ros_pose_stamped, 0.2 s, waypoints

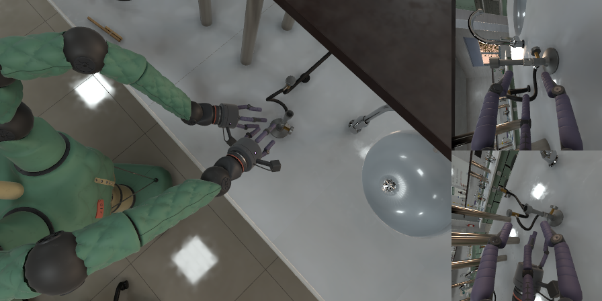R 737 203 1051, 59 66 -46, 50 -75 -44, 56. L 728 290 933, 95 7 -30, -22 -56 -80, 56. Camera 616 -19 1826, 0 21 -98, 100 4 1
right_pose: {position: {x: 0.7370, y: 0.2029, z: 1.0511}, orientation: {x: -0.844, y: -0.139, z: -0.402, w: 0.326}}
right_gripper: {position: 0.0561}
left_pose: {position: {x: 0.7281, y: 0.2898, z: 0.9330}, orientation: {x: -0.723, y: 0.359, z: -0.508, w: 0.299}}
left_gripper: {position: 0.0559}

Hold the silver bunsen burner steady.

right_pose: {position: {x: 0.7701, y: 0.2368, z: 1.0372}, orientation: {x: -0.848, y: -0.121, z: -0.409, w: 0.316}}
left_pose: {position: {x: 0.7487, y: 0.2848, z: 0.9266}, orientation: {x: -0.667, y: 0.381, z: -0.559, w: 0.313}}
